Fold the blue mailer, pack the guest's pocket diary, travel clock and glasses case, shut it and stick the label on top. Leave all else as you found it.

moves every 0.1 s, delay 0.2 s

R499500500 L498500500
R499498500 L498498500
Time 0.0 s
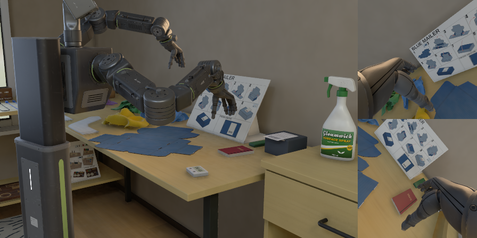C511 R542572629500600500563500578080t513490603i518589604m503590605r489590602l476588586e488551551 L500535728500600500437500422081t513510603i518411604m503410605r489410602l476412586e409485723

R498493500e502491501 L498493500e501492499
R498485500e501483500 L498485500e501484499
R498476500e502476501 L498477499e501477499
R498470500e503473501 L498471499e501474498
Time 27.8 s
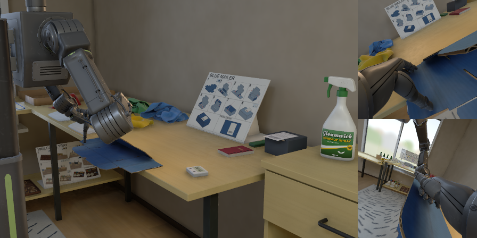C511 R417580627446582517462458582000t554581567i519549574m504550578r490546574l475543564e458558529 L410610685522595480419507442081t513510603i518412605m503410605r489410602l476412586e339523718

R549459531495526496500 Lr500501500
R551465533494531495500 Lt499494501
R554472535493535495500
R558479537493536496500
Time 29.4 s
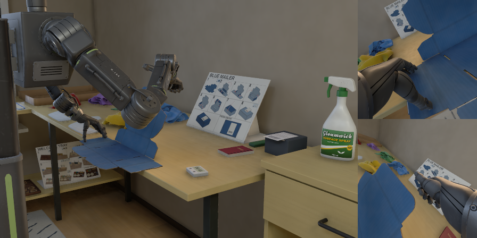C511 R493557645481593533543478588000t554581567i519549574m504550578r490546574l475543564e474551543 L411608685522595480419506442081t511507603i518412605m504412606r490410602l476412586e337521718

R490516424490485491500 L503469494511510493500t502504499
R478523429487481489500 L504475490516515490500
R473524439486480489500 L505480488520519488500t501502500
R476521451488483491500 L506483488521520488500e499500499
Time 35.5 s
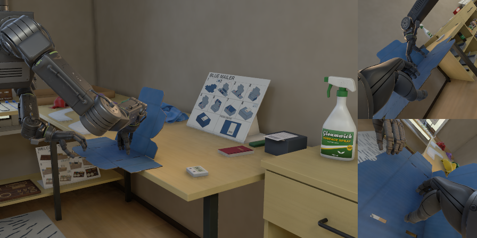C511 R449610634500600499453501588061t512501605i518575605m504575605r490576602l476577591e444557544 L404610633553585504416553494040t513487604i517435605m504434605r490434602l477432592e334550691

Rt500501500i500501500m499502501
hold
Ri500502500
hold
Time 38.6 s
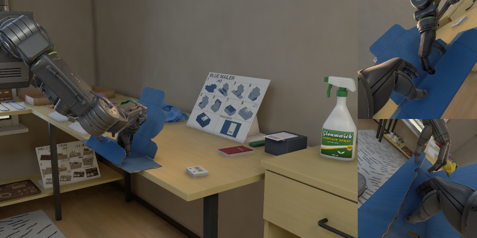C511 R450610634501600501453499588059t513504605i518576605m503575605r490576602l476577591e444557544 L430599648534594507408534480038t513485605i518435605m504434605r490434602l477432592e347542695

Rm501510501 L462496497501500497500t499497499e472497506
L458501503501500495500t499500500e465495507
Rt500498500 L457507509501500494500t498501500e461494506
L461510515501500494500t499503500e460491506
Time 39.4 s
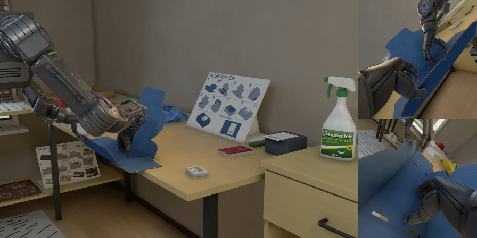C511 R450610634501600501453499588061t513502604i518576605m503575605r490576602l476577591e444557544 L408599652542590509412543481037t512484604i518435605m504434605r490434602l477432592e325538698

Rm501506501 L499501501t501501500
Rt499505500i500497500m500500501
Rt500510500i500494500m500498500
Ri500495500 L499503506497501499500
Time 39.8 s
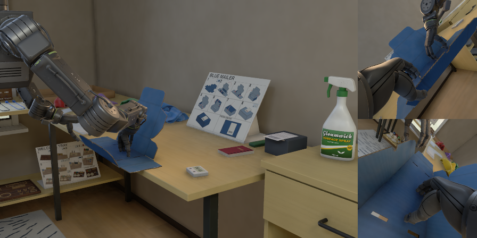C511 R450610634501600501453499589061t513502605i518575605m503575605r490576602l476577591e444557544 L405599654542590509412543481039t512486604i518435605m504434605r490434602l477432592e324537698

Rt500509500i500496500 L497506517492503500500
Rt500507500i500497500 L498505526490504500500
Rt500505500i500498500m500500501 L504500529491503501500
Rt500504500i500499500 L514495525494501502500
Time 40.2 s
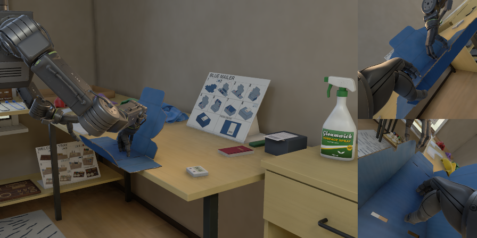C511 R450610635501600501453500588059t513503604i517575605m503575605r490576602l476577591e444557544 L405600657543590503412543480039t513486604i518435605m504434605r490434602l477432592e320534700

L523493521498499503500
Rt500503501i501500501 L529495514501498504500e521494506
Rm501501501 L533497509502497505500e530497505
Rt500502500 L534498501503496506500t499499500
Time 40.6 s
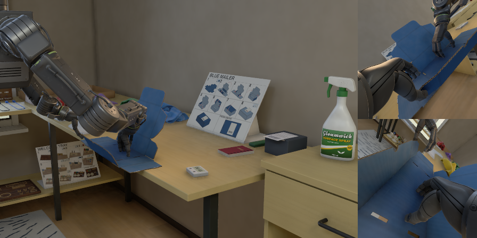C511 R449610635501600501453500588059t513503604i517575605m503574604r490576602l476577591e444557544 L410599666541591497410539479041t514488604i518434605m504434605r490434602l477432592e322530702

L532497491503495506500t499498501
Rt500504500i500499500m501500500 L526496481503495507500
Rt500503500 L518496472503496507500t499497500
L508497467503496507500t500496500
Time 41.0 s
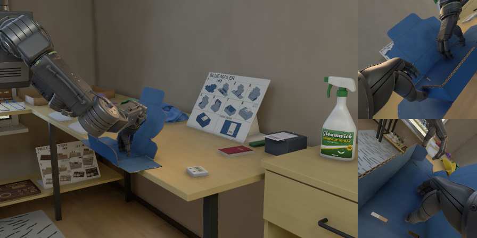C511 R450610635501600501453499588059t513503604i517575605m503575605r490576602l476577591e444557544 L421598666534594501409533475042t512489605i518434605m504434605r490434602l477432592e335531702

Rt500502500i501500500 L501499466503496506500t501496500e529510491
L495502467502497505500t502497500e524510491
Rm500501500 L492505471502498503500t503498500
Rt500501500 L492506479501499502500
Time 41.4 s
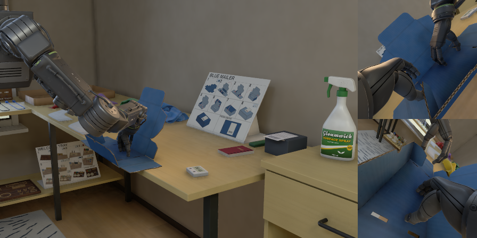C511 R450610635501600501453500588059t513503604i517575605m503575605r490576602l476577591e444557544 L424596655526596506408527472039t511486605i518435605m504434605r490434602l477432592e345535699

Rm500501501 L495504488t503500500
L499496499t502501500
L503483508t502502500
L506474519499500499500
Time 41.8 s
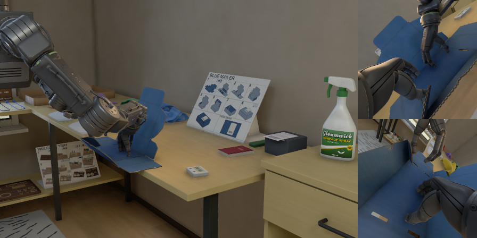C511 R450610634501600501453500588059t513503604i517575605m503575604r490576602l476577591e444557544 L422598648524597507408525471037t512484605i518435605m504434605r490434602l477432592e348538697

L507472530498500498500t501502500
L506479542496500498500t500502500e475468518
L504491553494499498500t499501500e469469516
L503501560493498498500e467473513
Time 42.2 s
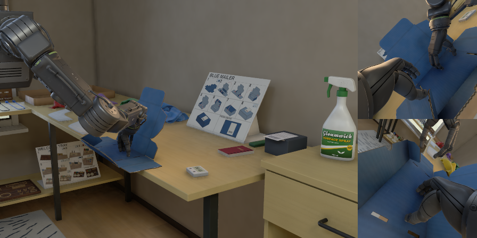C511 R450610634501600501453500588059t513503604i517575605m503575605r490576602l476577591e444557544 L424589656525597506408526470039t514486605i518434605m504434605r490434602l477432592e342530702

L502506563493497499500e469478509
L502508562493497499500e475482506
L504509561493497499500e483485504
L508517550494498499500
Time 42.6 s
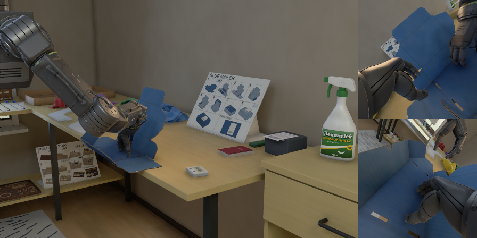C511 R450610635501600501453499588059t513503604i517575605m503575605r490576602l476577591e444557544 L424589677526596498409524466040t513487605i518435605m504434605r490434602l477432592e332522706

L515527533
L519534515
L521536502500499500500
L517529490
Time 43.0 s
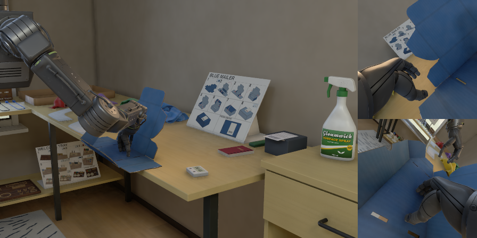C511 R450610635501600501453499588059t513502604i517575605m503574605r490576602l476577591e444557544 L428595693527596492410523463040t513487605i518435605m504434605r490434602l477432592e333523705

L511519479501499499500
L499508473503500496500
L484501474505500491500e480514495
L474499477507499488500
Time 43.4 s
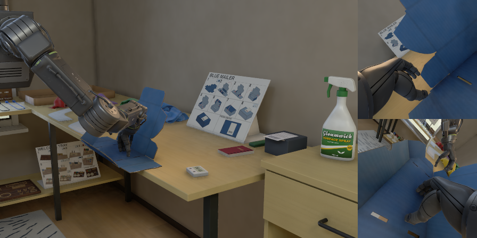C511 R450610635501600501453499588059t513503604i517575605m503574605r490576602l476577591e444557544 L433604690528596493410523462040t513487605i518434605m504434605r490434602l477432592e338531702

L471500476507499488500
L474502473506499492500
L480502469505499497500
L490500467505498501500i500502500
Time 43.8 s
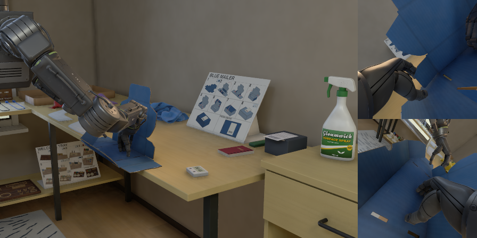C511 R450610635501600501453499588059t513502604i517575605m503574605r490576602l476577591e444558544 L425604681540592501414537464041t513487605i517433605m504434605r490434602l477432592e328537699

L502497466504498503500
L514494470504498504500e526508496
L523492475503499504500i501502500
L530493481503499504500
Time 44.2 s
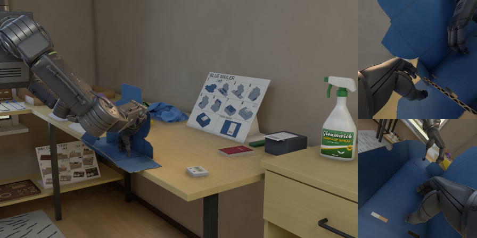C511 R450610635501600501453499588059t513503604i517575605m503574605r490576602l476577591e444557544 L423603670539592507415539464040t513487605i517434605m504434605r490434602l477432592e331541697

L533497487503499504500
L533500492503499503500
L530503496503499503500i500499500
L522504499502499502500
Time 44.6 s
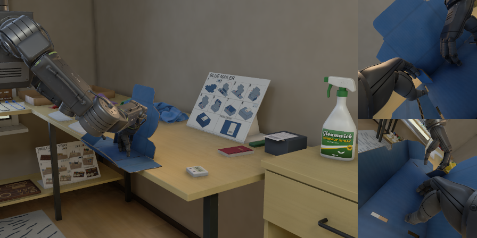C511 R450610635501600501453499588059t513503604i517575605m503574605r490576602l476577591e444557544 L433601664534593511414536464039t513487605i518436605m504434605r490434602l477432592e343544695

L513503500i500498500
L502495500e503494503
L492481499500500499500i500498500e495488509
L482469499499501498500i500498500e485482516
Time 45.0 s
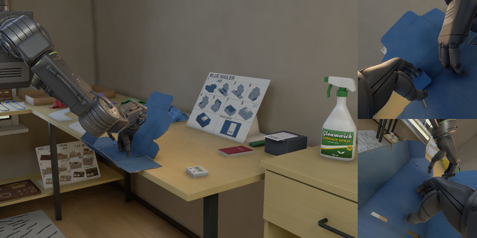C511 R450610635501600501453499588059t513503604i517575605m503575605r490576602l476577591e444557544 L441601664532594513413534464039t513487605i518436605m504434605r490434602l477432592e349544693

L473463502499504498500
L462467509500508497500
L449475518502514496500
L441488524502517494500
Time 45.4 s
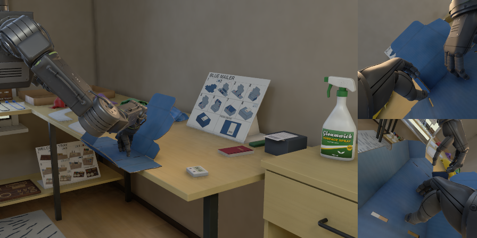C511 R450610635501600501453499588059t513503604i517575605m503575605r490576602l476577591e444558544 L434590664534593512413536466040t513487605i518434605m504434605r490434602l477432592e340537699

L437501525503517492500i500501500
L440517522502513490500
L445533517502509489500e451486492
L452545513502506489500
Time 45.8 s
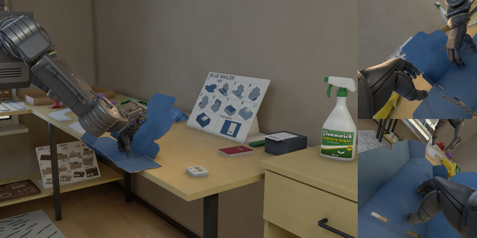C511 R450610635501600501453499588059t513503604i517575605m503575605r490576602l476577591e444558544 L414586672544590508412544484040t513487605i518434605m504434605r490434602l477432592e314526702

L460550509502503489500
L471550506501501489500
L484548502501499490500
L498540503500498492500
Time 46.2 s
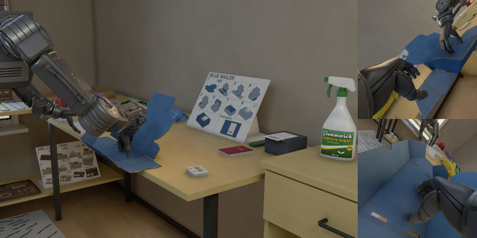C511 R449610635501600501453499588059t513503604i517575605m503575605r490576602l476577591e444557544 L398600676556582507418557491040t513487605i518435605m504434605r490434602l477432592e307530698

L511527507500498495500
L520511512500499498500
L524499514501501500500
L522485511501504503500
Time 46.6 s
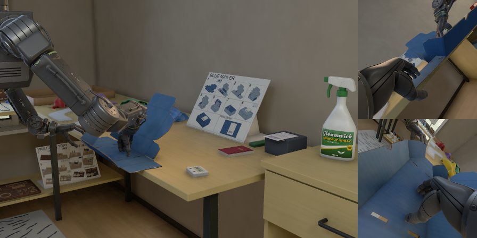C511 R449610635501600501453499588059t513503604i517575605m503575605r490576602l476577591e444557544 L398613678564576508424565490040t513487605i518435605m504434605r490434602l477432592e311539695

L515470504500508506500
L511459496500513509500
L511455488500518511500e492460516
L510463487500517510500t499497500
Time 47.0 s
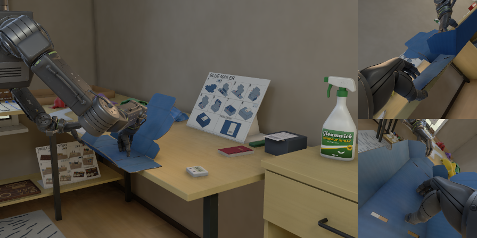C511 R450610635501600501453499588059t513503604i517575605m503574605r490576602l476577591e444557544 L405606682561579505421561495042t513489605i518435605m504434605r490434602l477432592e311532698

L506478490500511506500
L502491495500505503500t498496500
hold
Lt499497499
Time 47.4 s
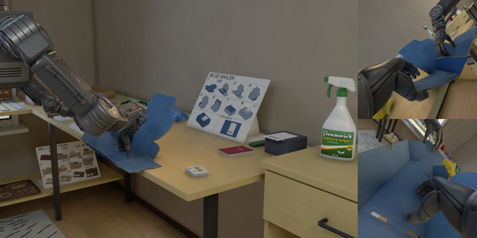C511 R450610635501600501453499588059t513503604i517575605m503574605r490576602l476577591e444557544 L407595678552585495415552508042t513489605i518435605m504434605r490434602l477432592e310525701

Lt499497499
L504495495501504503500
L510483486502511507500
L516474476502517510500t499498500
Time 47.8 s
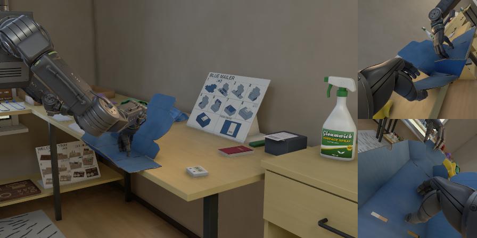C511 R450610635501600501453499588059t513503604i517575605m503574605r490576602l476577591e444557544 L407595677552586495415552509040t512487604i518435605m504434605r490434602l477432592e310524701

L519471469502520511500
L519474466502519510500
L519479465503515508500e551461514
L520484464502511504500t501498501e547473508
